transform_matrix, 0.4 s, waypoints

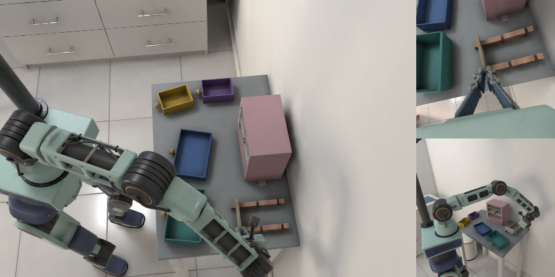R 597 17 832, -19 46 -87, 93 37 0, 6. Base. Camera 591 -283 2073, -13 42 -90, 96 28 -1
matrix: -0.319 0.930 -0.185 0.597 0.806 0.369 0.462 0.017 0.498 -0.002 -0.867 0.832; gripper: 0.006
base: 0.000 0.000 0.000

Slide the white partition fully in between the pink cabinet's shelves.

matrix: -0.229 0.964 -0.137 0.593 0.853 0.266 0.449 0.020 0.469 -0.014 -0.883 0.867; gripper: 0.000
